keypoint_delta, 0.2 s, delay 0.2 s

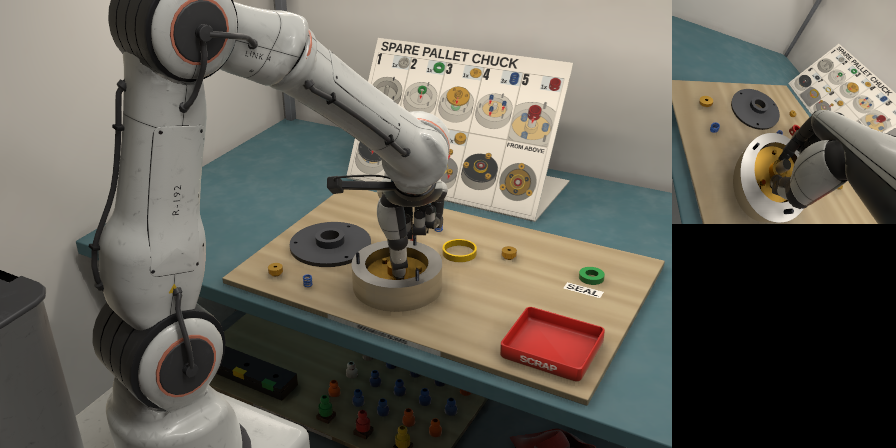R 60 714 1148, 0 100 0, 1 0 100, 11, tips 21 43 176, 22 88 178, 9 63 90, -14 59 81, -31 59 73. Base. Camera 776, -3 49 87, 100 6 0

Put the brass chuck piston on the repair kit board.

R501493500500500511500500489t502516495i502484495m500501498r499503498l500500500
